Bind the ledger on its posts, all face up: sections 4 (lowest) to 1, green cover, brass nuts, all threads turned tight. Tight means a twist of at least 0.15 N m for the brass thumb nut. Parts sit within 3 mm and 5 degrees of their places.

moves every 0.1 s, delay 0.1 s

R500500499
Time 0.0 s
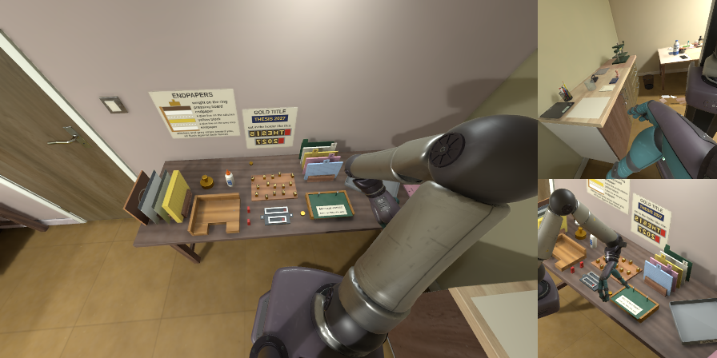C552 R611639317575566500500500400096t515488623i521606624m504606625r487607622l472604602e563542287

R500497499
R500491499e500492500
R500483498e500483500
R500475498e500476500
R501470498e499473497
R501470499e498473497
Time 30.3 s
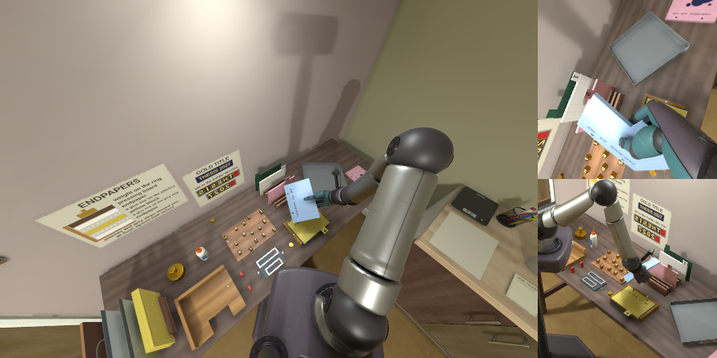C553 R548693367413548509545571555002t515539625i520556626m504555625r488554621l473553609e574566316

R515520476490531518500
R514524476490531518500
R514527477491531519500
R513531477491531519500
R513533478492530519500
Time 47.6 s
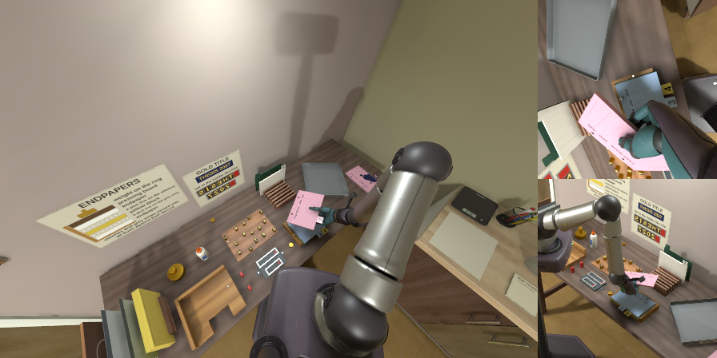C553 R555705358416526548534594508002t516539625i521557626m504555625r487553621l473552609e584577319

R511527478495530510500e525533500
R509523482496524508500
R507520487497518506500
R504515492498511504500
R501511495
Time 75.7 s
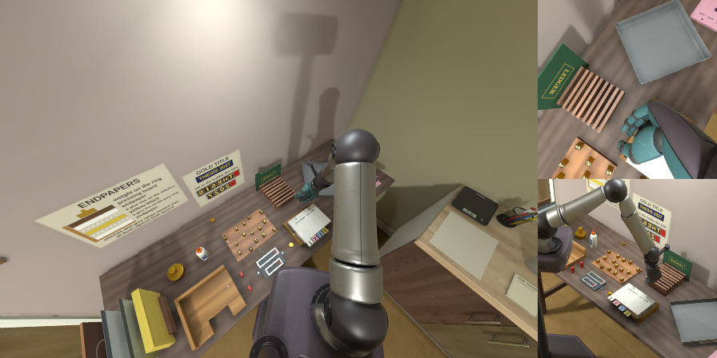C553 R537705381430567476545568558015t515532624i521562625m504562625r488562622l472564610e550578329

R465485541519462495500
R465485540521463494500
R465485540522464493500
R466485539524465492500
R465485538525466492500
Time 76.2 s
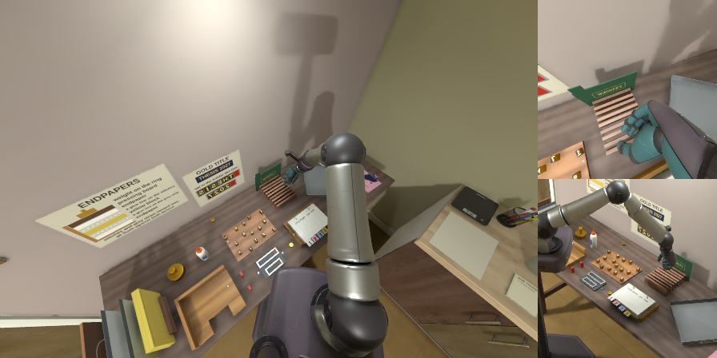C553 R521699400457582463503543590015t515532624i521562625m504562625r488562622l472564610e546582332

R466485536527467492500
R467486535527469491500
R470487533527472490500
R472488530526475490500
R477491523522480492500
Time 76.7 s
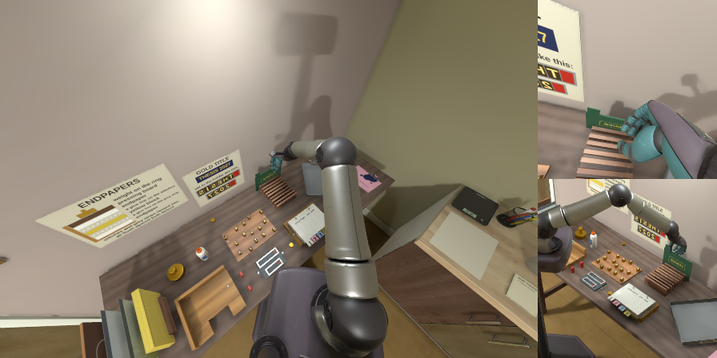C553 R506694418485598484458508590015t515532624i521562625m504562625r488562622l472564610e544587334

R483494517517485494500
R491500510511491496500
R496504504
R499504501
R500502499501500501500
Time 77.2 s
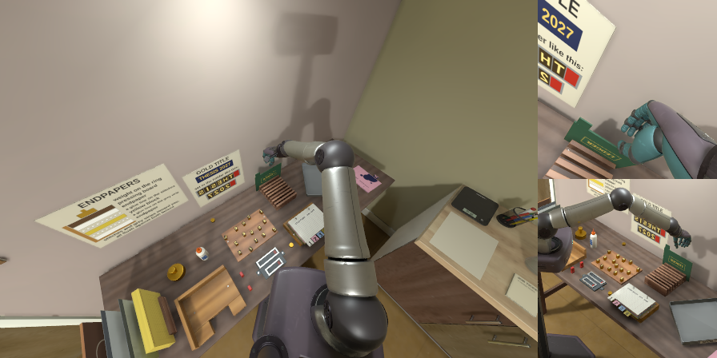C553 R500693426495600506439492579015t515532624i521562625m504562625r488562622l472564610e545591335

hold
R501500498
R500500498500500500500
hold
hold
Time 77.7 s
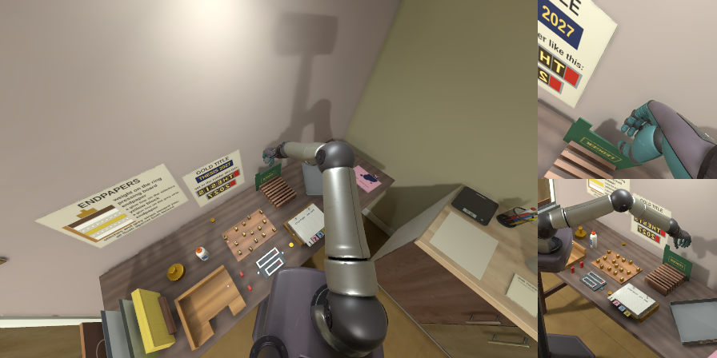C553 R499694427495600507439491579015t515532624i521562625m504562625r488562622l472564610e546592336

R501515499
R500532499
R500549499
R500554500
R501552499e497545508
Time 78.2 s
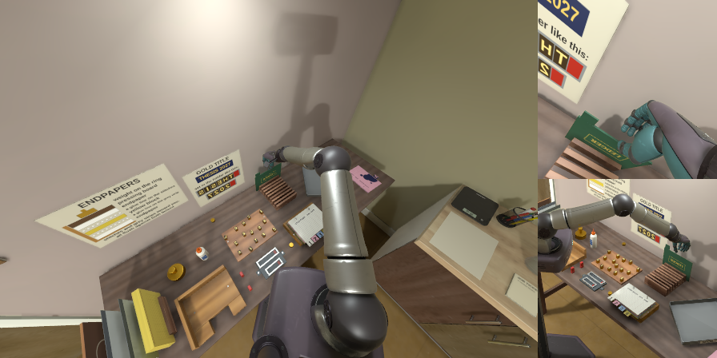C553 R499703427495600507439492579015t515532624i521562625m504562625r488562622l472564610e546600338

R501544499e496540505
R500531500e495531503
R500521500e497524502
R500510500
hold
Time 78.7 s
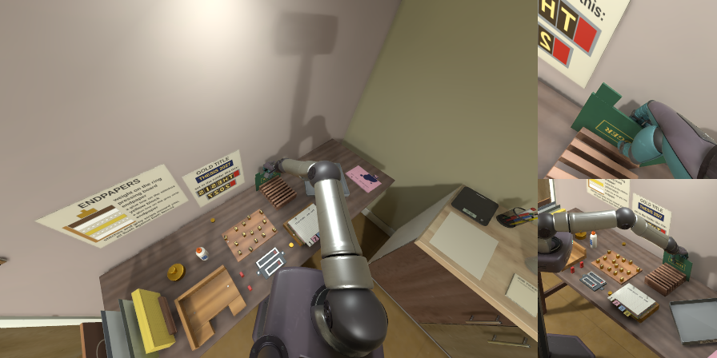C553 R499722427495600507439492579015t515532624i521562625m504562625r488562622l472564610e545616340

hold
Rt500505500i500495500m500495500r500495500l500494500
hold
Rt500505500i500494500m500495500r500495500l501493499
Rt500505500i500494500m500495500r500495500l501493499
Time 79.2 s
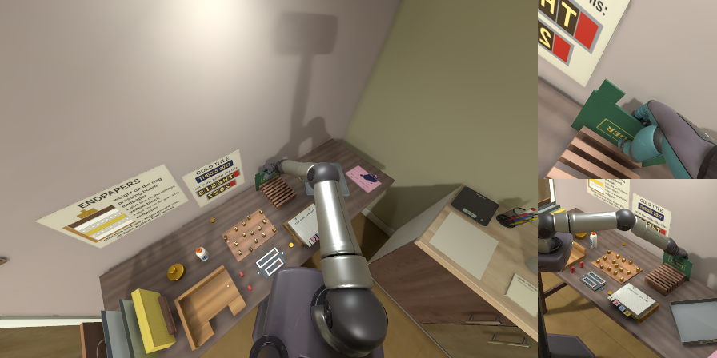C553 R499724427495600507439491579008t515535625i521558626m504558625r488559622l472560610e545618340

Rt500505500i500494500m500495500r500495500
Rt500505500m500495500r500495500
R501499498t500508497i500496498m500499499r500494500l500501500
Rt502521491i499490495m500497497r500497499l500499500
Rt504533483i499484492m500494495r501495498
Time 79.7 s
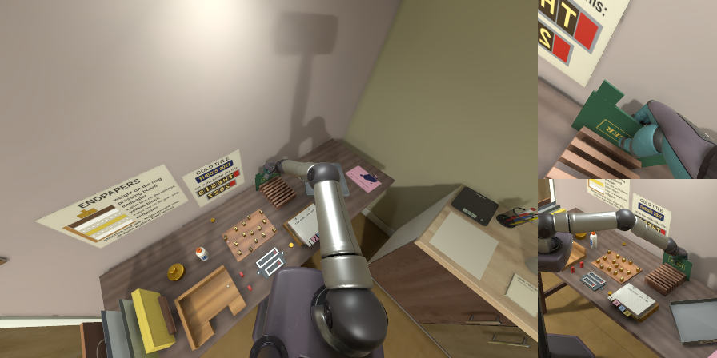C553 R499723427495600507439491579000t515538625i521553626m504553626r487553622l473554609e545617340

Rt504534481i498483491m501492495r501493497
Rt504534482i497482491m501491496r501493497
Rt503534482i493483492m501493497l500499500
hold
Rl501498499
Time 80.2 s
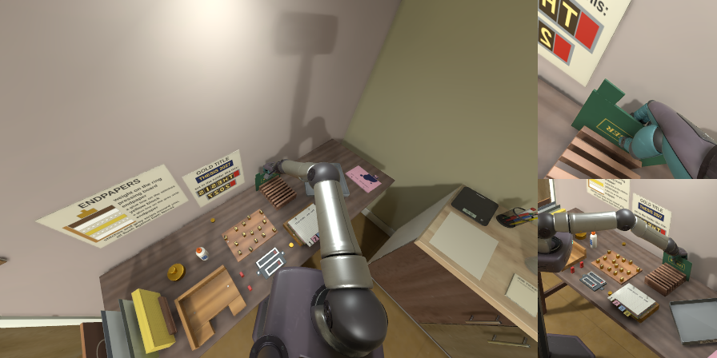C553 R499724427495600507439491578000t515540624i521552625m505553625r487553622l473554609e545617340

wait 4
R502499499
hold
hold
Rr502492496l500499500
hold
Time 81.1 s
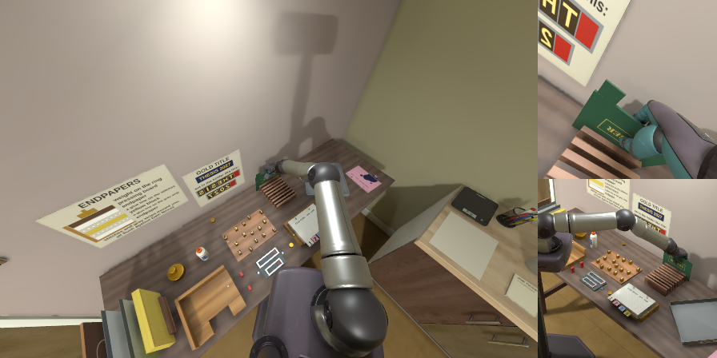C553 R499724427495600507438491578000t515540624i518552625m505553625r487552622l472554609e545618340

hold
R501496499
R501490499
R501475499
R501458499
R501442498r501493497l501498499
R502433497499502501500
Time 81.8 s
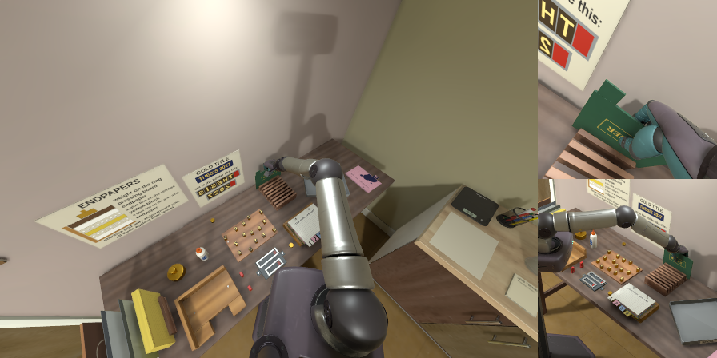C553 R499716427495600507438491578000t515540624i518552625m505553625r487552622l472554609e546611340

R506438493497505504500i501480491m500494498r501496498
R511450487493510509500i501478489r500499499
R519468480489516515500
R525482474485521519500i498479490m500494497
R529492470483523522500
